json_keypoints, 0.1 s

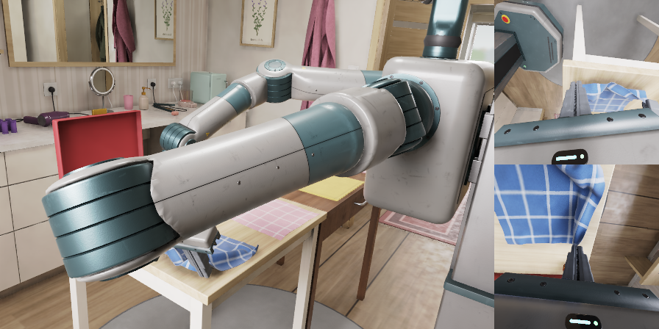R 582 254 55, 20 9 -97, 0 100 9, 2. L 393 279 37, 5 -50 -86, 96 25 -9, 2. Base. Camera -111 859 534, 55 -78 -30, -80 -59 7
{"right": {"points": [557.5, 243.5, 171.9, 582.0, 243.2, 54.0, 582.1, 264.8, 55.9]}, "left": {"points": [387.5, 339.3, 141.0, 403.5, 281.7, 36.4, 382.6, 276.3, 38.4]}, "base": [0.0, 0.0, 0.000]}

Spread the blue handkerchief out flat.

{"right": {"points": [561.3, 246.9, 168.8, 588.0, 247.5, 51.4, 588.0, 267.4, 53.2]}, "left": {"points": [387.4, 339.7, 142.2, 401.1, 282.1, 37.4, 382.0, 276.4, 39.9]}, "base": [-0.1, 0.1, 0.000]}
